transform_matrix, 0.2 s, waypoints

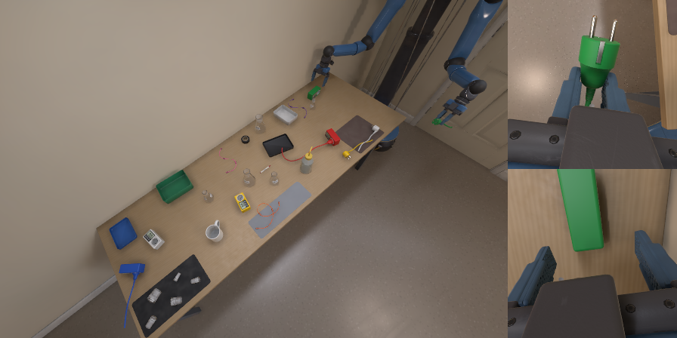R 484 -513 103, 25 -6 -97, -23 -97 0, 94. L 611 295 186, 55 -24 -80, -53 -84 -11, 27. Base. Camera 1887 -139 1257, -38 -32 -87, -51 85 -9
right matrix: 0.941 -0.229 0.250 0.484 -0.222 -0.973 -0.057 -0.513 0.256 -0.002 -0.967 0.103; gripper: 0.094
left matrix: 0.648 -0.527 0.550 0.611 -0.483 -0.842 -0.239 0.295 0.589 -0.111 -0.801 0.186; gripper: 0.027
base: 0.000 0.000 0.000

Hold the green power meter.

right matrix: 0.941 -0.229 0.251 0.489 -0.221 -0.973 -0.058 -0.513 0.257 0.000 -0.966 0.098; gripper: 0.075
left matrix: 0.648 -0.527 0.550 0.611 -0.483 -0.842 -0.239 0.295 0.589 -0.111 -0.800 0.186; gripper: 0.000
